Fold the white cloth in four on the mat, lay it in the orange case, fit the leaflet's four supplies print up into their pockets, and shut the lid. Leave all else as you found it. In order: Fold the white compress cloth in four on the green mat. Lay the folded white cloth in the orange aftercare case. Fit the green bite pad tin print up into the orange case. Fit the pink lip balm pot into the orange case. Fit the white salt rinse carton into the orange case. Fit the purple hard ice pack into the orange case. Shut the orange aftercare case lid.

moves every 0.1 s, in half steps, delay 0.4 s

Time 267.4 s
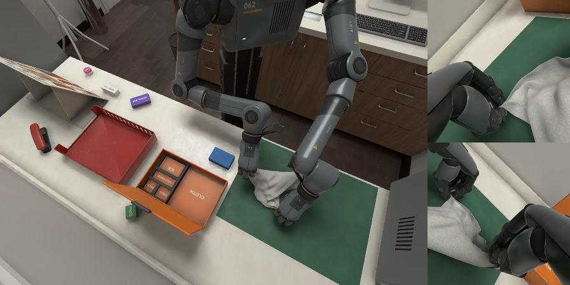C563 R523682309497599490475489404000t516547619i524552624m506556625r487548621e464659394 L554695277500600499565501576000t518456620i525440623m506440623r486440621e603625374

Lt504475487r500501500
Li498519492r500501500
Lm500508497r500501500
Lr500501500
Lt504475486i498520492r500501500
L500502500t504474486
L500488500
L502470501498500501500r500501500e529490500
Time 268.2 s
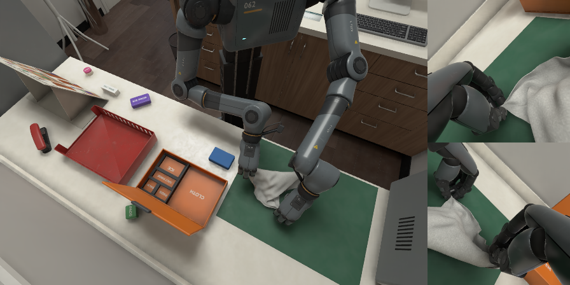C563 R523682309497599490475489404000t516547619i524552624m506556625r487548621e464659394 L554695277500600499565501576000t518455620i525440624m506441623r487444621e603625374

L506456502497500503500m500508496
L507454504497500503500i498522491
L505456504497500503500
L504458501497500503500
L502474501m500508497
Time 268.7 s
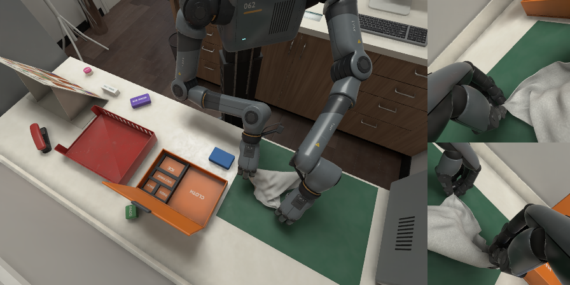C563 R523682308498599490475490404000t516547619i524552624m506556625r487548621e464659394 L554691277499600498565502576000t518453620i525438625m506442623r487445621e606625375

hold
Li498523491r500501500
Lt503477487
Lm500508496
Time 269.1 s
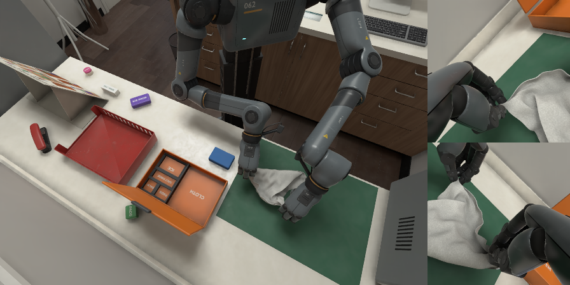C563 R523682309497599490475489404000t516547619i524552624m506556625r487548621e464659394 L556682277497600496565505576000t518452619i525438625m506443623r487445621e612623375

Lt504476487i498523490m500508496
L500498500r500501500
hold
R501496498 L500496500t504476486i498524490m500509496
R502480494496500501500 L506482500497500503500
R501462490493500502500 L513462498494500507500
R502450486493500502500 L518450497492500506500
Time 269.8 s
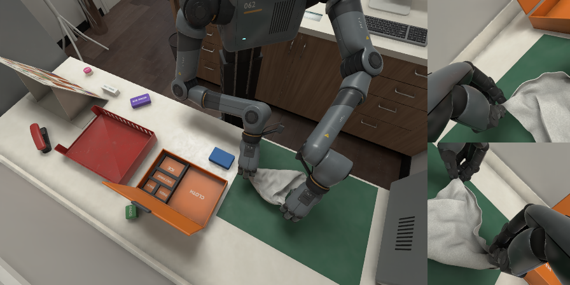C563 R523682308497599490475489404000t516547619i524552624m506556625r487548621e464659394 L556682277497600496565505576000t518452620i525438625m506443623r487446621e613623376

R505446485491498502500 L518446497492502506500
R505444485491498503500 L518446495494502507500
R503444484491500503500 L518444495493502508500
R503444482491500502500e505488470 L516442494491502508500
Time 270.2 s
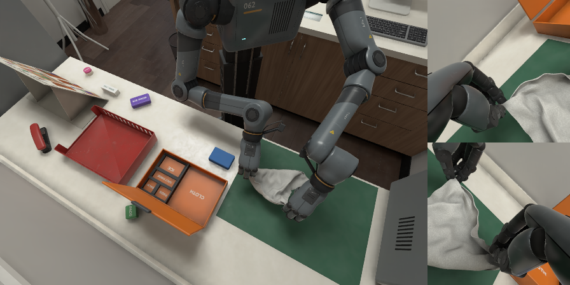C563 R523676307497599487475486404000t516547619i524552624m506556625r487548621e464658393 L557676277494600493565509575000t518452620i525438625m506444624r487447621e616622376

R503444482491498502500 L518444495492500506500
R503442482491498503500 L518442495492500506500
R503442482491500503500 L516442494493502508500
R506442481491500502500 L517442492493502508500
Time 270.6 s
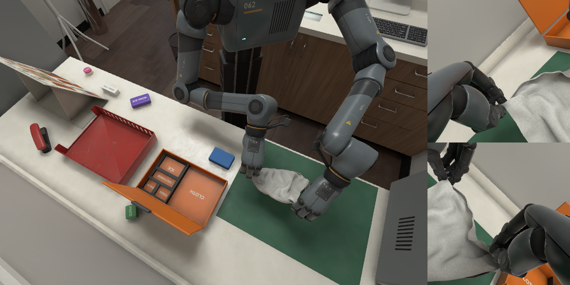C563 R524664303495598480476479405000t516547619i524552624m506556625r487548621e466657388 L561664276489599487565517574000t518452620i525438625m506444624r487447621e622620378

R506442481493498502500 L517442492494502507500
R506440481493498502500 L517442492494500507500e516478501
R506440481491498502500 L515442492492500506500
R506442481491500502500e508478465 L515440492492502506500
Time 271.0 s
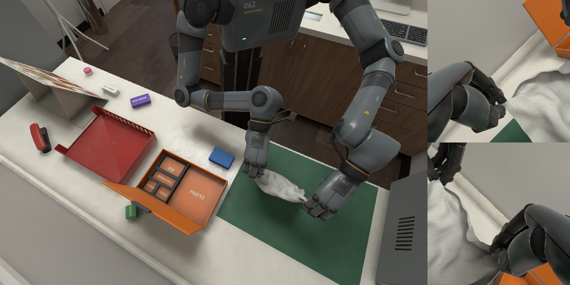C563 R525652299493596473478472407000t516547619i524552624m506556625r487548621e468654381 L564652274483597482565525572000t518451620i525438625m506444624r487447621e627618379

R505444483491500502500 L514440494494502507500
R505446483493498502500 L515446492494500507500
R505454485496498501500 L512456493494500507500
R502474492496500501500 L507474498
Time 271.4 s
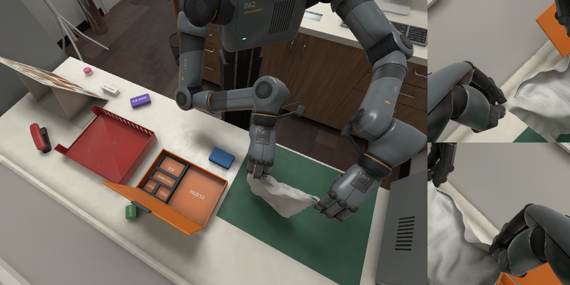C563 R527639294493594468479467408000t516547619i524552624m506556625r487548621e471650374 L568639272479595476564532570000t517451620i525439625m506444623r487447621e630613380

R501492498 L502490499
hold
hold
R500500500
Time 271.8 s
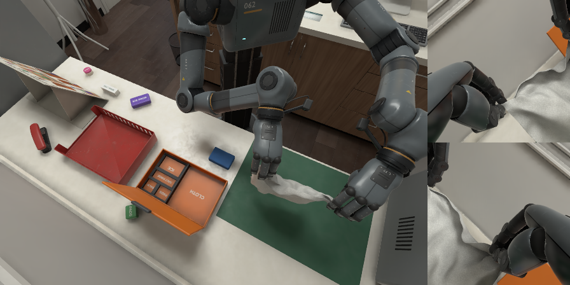C563 R528628290492593464480463409000t516547619i524552624m506556625r487548621e473646368 L570628270474593472562538568000t517451620i525439625m506444623r487447621e632611380

hold
hold
hold
hold
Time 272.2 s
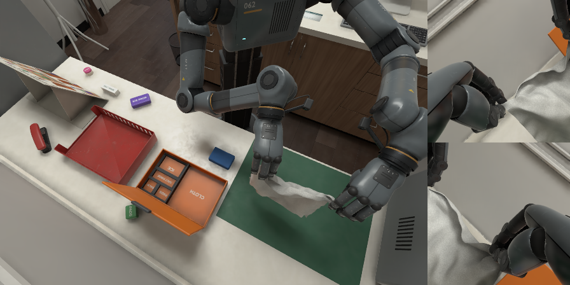C563 R527628290492592463480462410000t516547619i524552624m506556625r487548621e473646367 L570628270474593472563538568000t517451620i525439625m506444623r487447621e632610379

hold
hold
hold
hold
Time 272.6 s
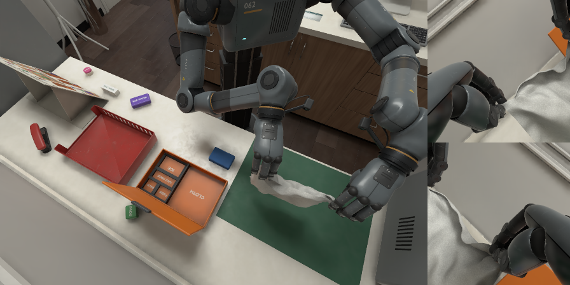C563 R528628290492592463480462410000t516547619i524552624m506556625r487548621e473646367 L571628270474593472562538568000t517451620i525439625m506444623r487447621e632610379

hold
hold
hold
hold
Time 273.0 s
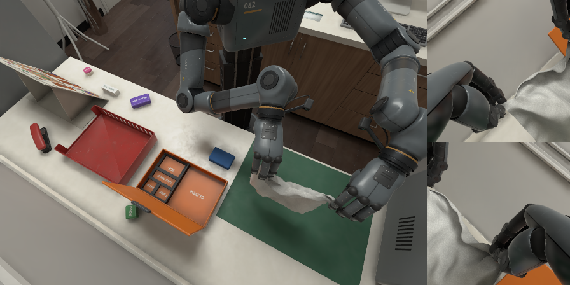C563 R528628290492592463480462410000t516547619i524552624m506556625r487548621e473646367 L571628270474593472563538568000t517451620i525439625m506444623r487447621e632610379

hold
hold
hold
hold
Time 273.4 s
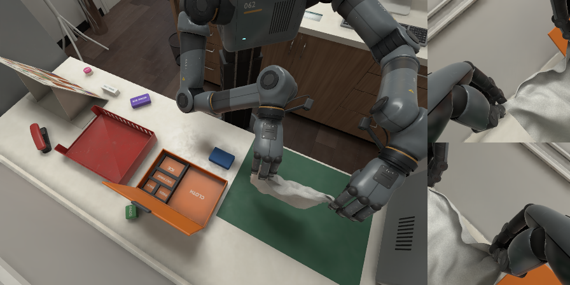C563 R528628290492592463480462410000t516547619i524552624m506556625r487548621e473646367 L570628270474593472563538568000t517451620i525439625m506444623r487447621e632610379

hold
hold
hold
hold
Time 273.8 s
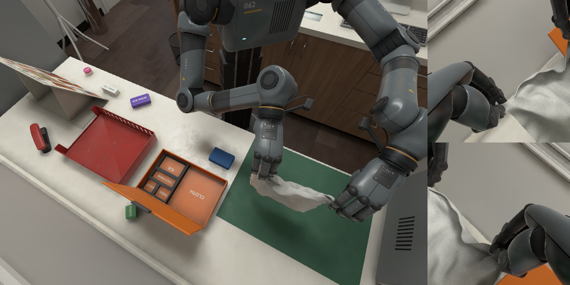C563 R528628290492592463480462410000t516547619i524552624m506556625r487548621e473646367 L571628270474593472562538568000t517451620i525439625m506444623r487447621e632610379

hold
hold
hold
hold
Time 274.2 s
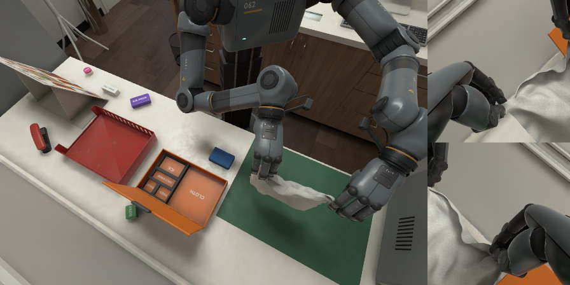C563 R528628290492592463480462410000t516547619i524552624m506556625r487548621e473646367 L571628270474593472563538568000t517451620i525439625m506444623r487447621e632610379

hold
hold
hold
R491510495500506500500 L501510490500494500500
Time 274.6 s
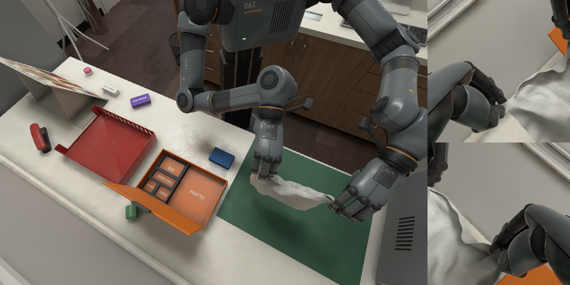C563 R528628290492592463480462410000t516547619i524552624m506556625r487548621e473646367 L571628270474593472562538568000t517451620i525439625m506444623r487447621e632610379

R486522492500510500500 L503522484500486500500
R493534504502510501500 L507534496500486500500
R506540521502506499500 L516540515500488500500
R518538537 L526540533
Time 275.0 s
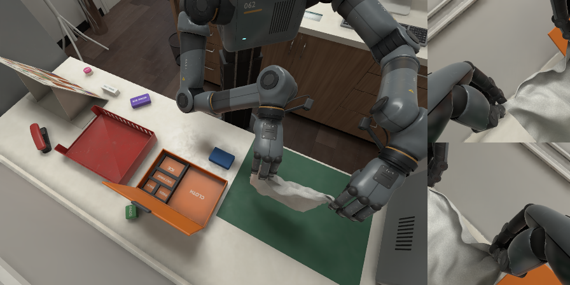C563 R527628290492592463480462410000t516547619i524552624m506556625r487548621e473646367 L571628270474593472562538569000t517451620i525439625m506444623r487447621e632610379

R524536547500502500500 L529536544501498498500
R525536549502502501500e501516523 L528538548
R525538549e502516521 L526540547502500499500
R524540547504500499500e503518524 L524542547
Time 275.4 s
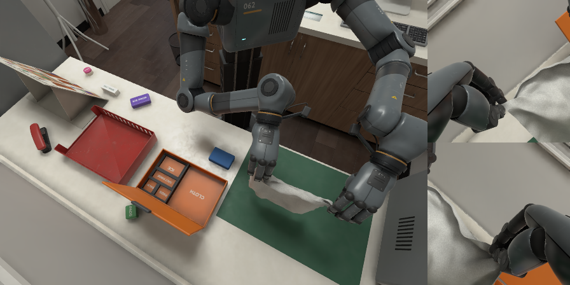C563 R527636292490593464474463411000t516547619i524552624m506556625r487548621e473648370 L573636270477593470555537574000t517451620i525439625m506444623r487447621e633614382

R524542545e505518526 L524542547502500499500
R526542547502500499500e504516528 L526544547
R527542550502500499500e505516526 L526544547502502499500
R526542547504500499500 L526544547504502499500
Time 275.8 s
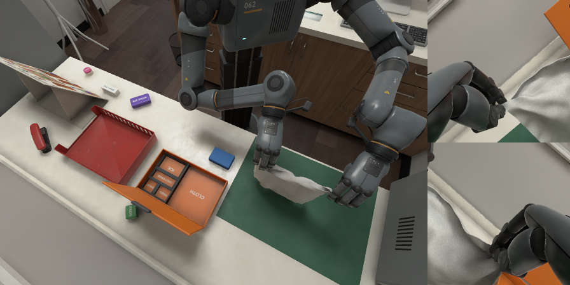C563 R533645304490593466473464411000t516547619i524552624m506556625r487548621e474653377 L580645282479593471555536575000t517451620i525439625m506444623r487447621e642620393

R524542545504500499500 L526544545504500499500e525502543
R525542543 L525544543502500499500
R523544542504500499500 L523542542502500499500
R522542540 L522542540502500499500
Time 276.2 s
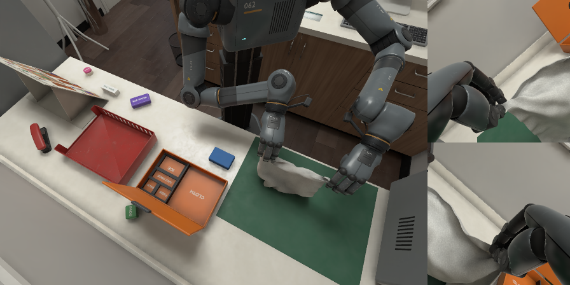C563 R538653313490594467473465410000t516547619i524552624m506556625r487548621e474656382 L584653291480594472556535575000t517451620i525439625m506444623r487447621e646623401

R522540540502500499500 L522542538503500497500
R522540538502500499500 L520542537
R520542537504500499500 L520540537502500499500
R519538535 L519538535
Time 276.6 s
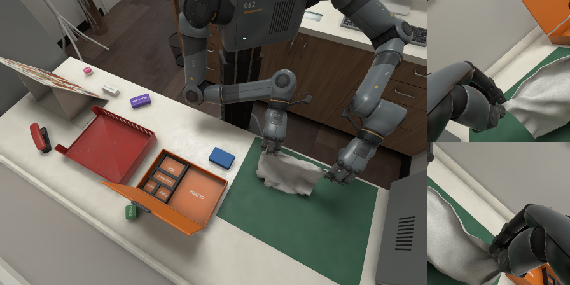C563 R543663322491595469473468409000t516547619i524552624m506556625r487548621e476658387 L590663300480594474556533576000t517451620i525439625m506444623r487447621e651624410

R516532532502500499500 L516534530502500499500
R509518517 L509520519
R505506506 L502506507
hold
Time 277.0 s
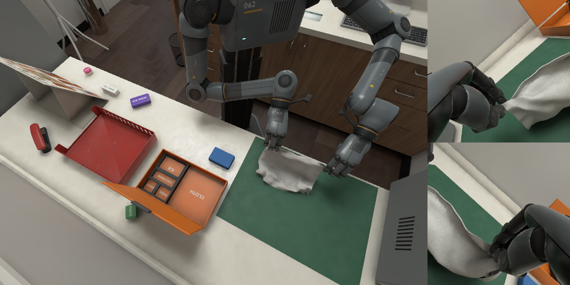C563 R548673331491595471473470409000t516547619i524552624m506556625r487548621e477661394 L595672309482595475557531576000t517451620i525439625m506444623r487447621e654625420

R498500499
hold
L500500500
hold
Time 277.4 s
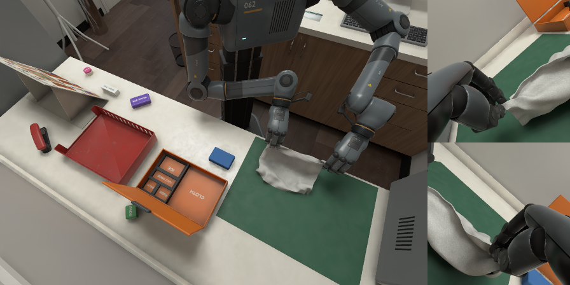C563 R550675334492595472473470408000t516547619i524552624m506556625r487548621e478662395 L596675312482596476557530577000t517451620i525439625m506444623r487447621e655625422

R501506504e497500495 L503506503
R503516511 L508516509500498500500
R506524516502502499500 L512524516502498499500
R508526521 L513526519502498499500
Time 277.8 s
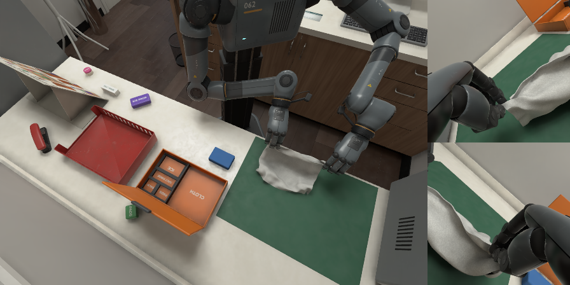C563 R549675334492596472473470408000t516547619i524552624m506556625r487548621e478662396 L596675312482596476557530577000t517451620i525439625m506444623r487447621e655625422

R508526521502500499500 L513528519502498499500
R508526521502500501500 L514528517502496499500
R507528519502502501500 L513526514
R507526519502502499500 L513524514501498498500
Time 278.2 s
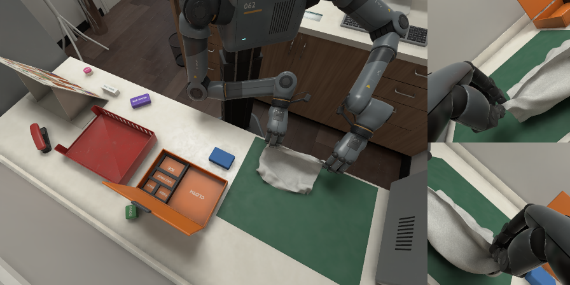C563 R550679336492596473472472408000t516547619i524552624m506556625r487548621e478662396 L598679314483596477557528577000t517451620i525439625m506444623r487447621e655626424

R504518514 L511520512
R502508507 L505510506
hold
R500500500 L500500500
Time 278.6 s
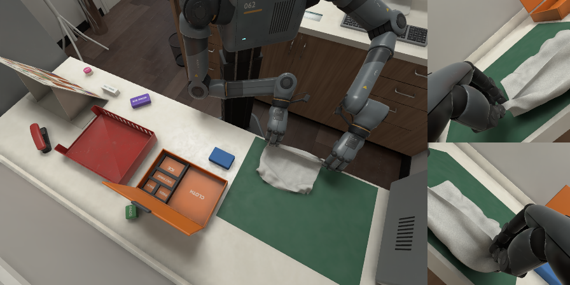C563 R552685341492596474471473408000t516547619i524552624m506556625r487548621e478663399 L601685318484596478555527579000t517451620i525439625m506444623r487447621e655627427

hold
R498498499 L498496499
R490482493502502501500 L492482493500498500500
R482468484502506501500 L482466484500496500500
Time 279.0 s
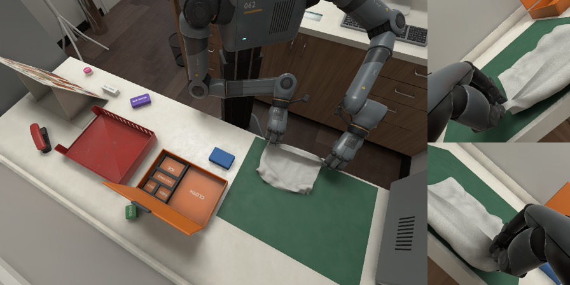C563 R552687342492596474471473408000t516547619i524552624m506556625r487548621e478663401 L602687319485596478555527579000t517451620i525439625m506444623r487447621e655627428

R472462473500506500500 L472460473502496499500
R466464465502506501500 L466464465502496499500
R461476455504506499500e494500507 L460476457503496497500
R458492450505502497500e489500509 L458492452506498495500
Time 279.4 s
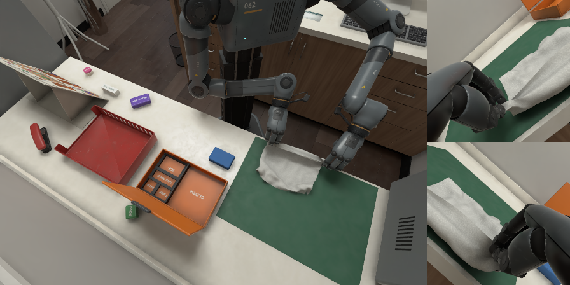C563 R551684341492597475470474408000t516547619i524552624m506556625r487548621e478663401 L601684318485596478554527580000t517451620i525439625m506444623r487447621e655627428

R460508451507500498500e479498500 L458506452507500496500
R464516454507500498500 L462516453506500495500
R467522455507500498500 L467522457506500495500
R472526460505500497500 L472524460506500495500
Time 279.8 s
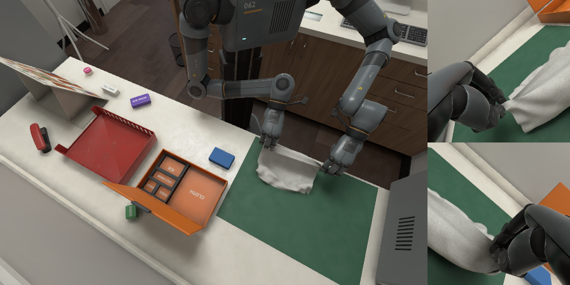C563 R544678333492597478466477409000t516547619i524552624m506556625r487548621e478663400 L593678310487597480552524582000t517451620i525439625m506444623r487447621e651630421

R475526464505500497500 L475526465506500495500
R478524469505500497500 L477524470503500497500
R487514481 L487514481502500499500
hold
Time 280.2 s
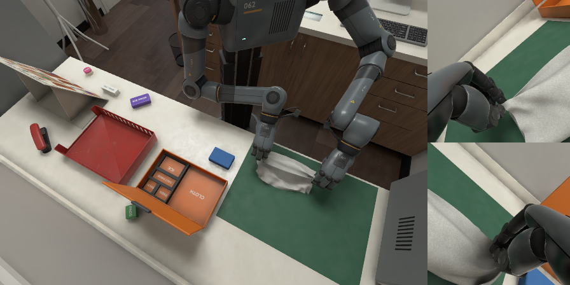C563 R536682323494598484466482408000t516547619i524552624m506556625r487548621e474662399 L585682300490598485553518583000t517451620i525439625m506444623r487447621e644633408

hold
hold
hold
hold
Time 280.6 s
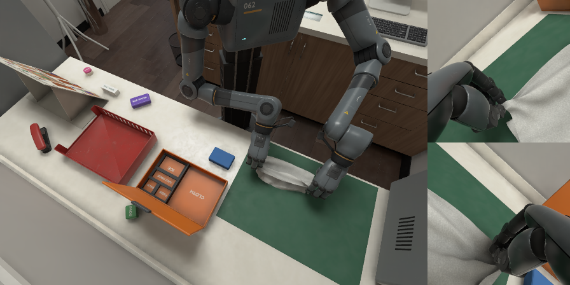C563 R532686318495599487465486407000t516547619i524552624m506556625r487548621e471662398 L582686295492599488554514583000t517451620i525439625m506444623r487447621e637634400

hold
R498478491498500501500 L498478491498500501500
R499454483495498503500 L499452483495500503500
R499436477493498502500e503492468 L499436477495500503500
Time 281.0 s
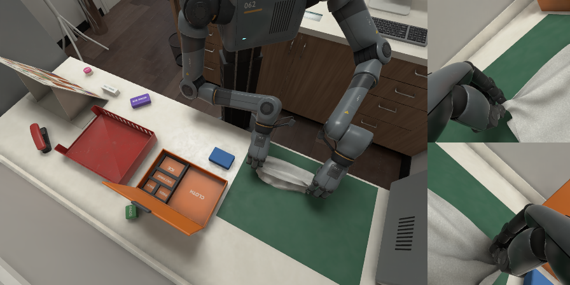C563 R533686318495599486465485407000t516547619i524552624m506556625r487548621e471662398 L582686295492599488553514583000t517451620i525439625m506444623r487447621e637634400

R497432474493496502500 L497432474494502505500
R496430472493496504500 L498430472493502504500
R498430472493498504500 L498428470493502504500
R497430474493498502500 L498428472493500504500
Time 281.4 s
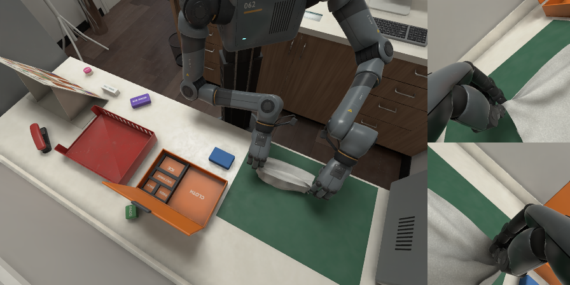C563 R533679316494599484466483407000t516547619i524552624m506556625r487548621e472661396 L582679292491599486553517583000t517451620i525439625m506444623r487447621e638633399

R497430474491496502500 L498430472492500506500
R494432471491498503500e503480461 L496430472492500506500
R493434469491498503500e502478459 L494432471493500504500
R491436468491498503500 L491434468492502506500
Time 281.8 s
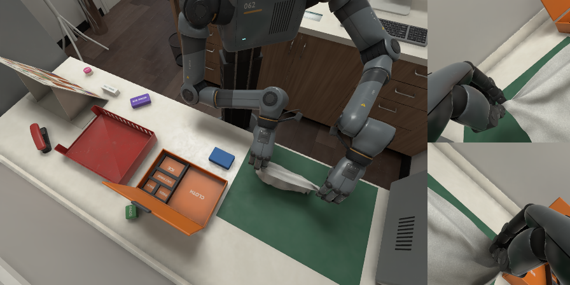C563 R532664309493597478469477408000t516547619i524552624m506556625r487548621e474659389 L581664286488597481554523581000t517451620i525439625m506444623r487447621e638628395

R488438469491500503500 L489438467492502506500
R487438467489500503500 L487436467492500506500
R487440467489500503500 L486438469490500505500
R485440466489500503500 L487440467490500505500
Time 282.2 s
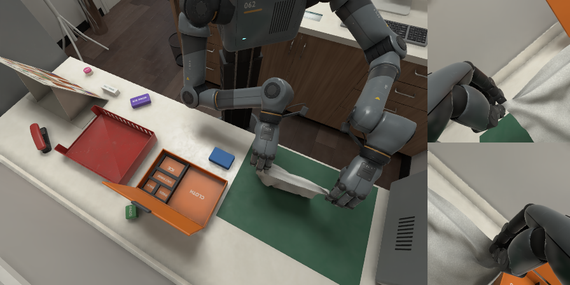C563 R531649303491596472471470409000t516547619i524552624m506556625r487548621e475655381 L580649279484596475553530580000t517451620i525439625m506444623r487447621e638623391

R487440467488500505500 L485440466490500507500
R487440467488500505500e496472465 L487438467490498507500
R487442467489500503500 L487440467492498506500
R486444469491500503500 L488444469492500506500
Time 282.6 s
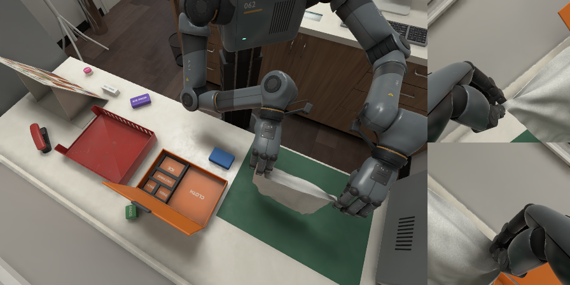C563 R528636295489593465472463411000t516547619i524552624m506556625r487548621e476651374 L577636272479593469552537577000t517451620i525439625m506444623r487447621e635619386

R489454474493500502500 L489452474493500504500e487474481
R494472486494500500500 L494472486495500503500
L499490496
R500498500
